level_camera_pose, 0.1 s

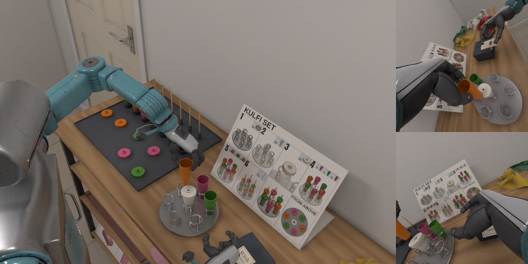R 63 940 606, -18 34 92, 98 0 19, 29, tips 15 16 124, 15 77 125, 6 43 74. L -33 862 812, 0 100 0, -95 0 32, 35, tips 15 -21 124, 21 -71 126, 4 -71 125. Base. Camera 1083, 0 67 74, 100 -1 0
R516735402482534592598500519029t500500500i500500500m500500500 L492716453500600500405500532035t500500500i500500500m500500500 B500500500

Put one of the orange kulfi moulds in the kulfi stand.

R516735401482534592598500519029t501501500 L496714441500600500405500532020t501488498i499508498m500504499
